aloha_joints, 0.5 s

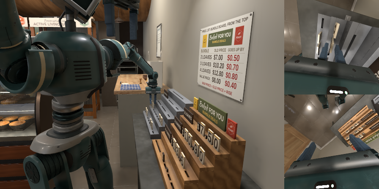R joints 144 29 -97 104 -39 98 -104, 301 -81 1343, 0 0 -100, 0 100 0, 110. L joints 56 111 -111 66 132 -50 -123, 68 742 921, 1 -1 -100, 86 50 0, 22. Torso joints 492. Base. Camera 571 -542 1288, -41 89 -22, 91 42 0
[0.969, 1.930, -1.943, 1.156, 2.299, -0.873, -2.142, 0.20, 2.517, 0.512, -1.690, 1.817, -0.687, 1.713, -1.820, 1.00, 0.492, 0.000, 0.000, 0.000]

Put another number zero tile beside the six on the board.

[0.991, 1.904, -1.989, 1.131, 2.324, -0.855, -2.160, 0.00, 2.517, 0.511, -1.689, 1.817, -0.687, 1.713, -1.820, 1.00, 0.492, 0.000, 0.000, 0.000]
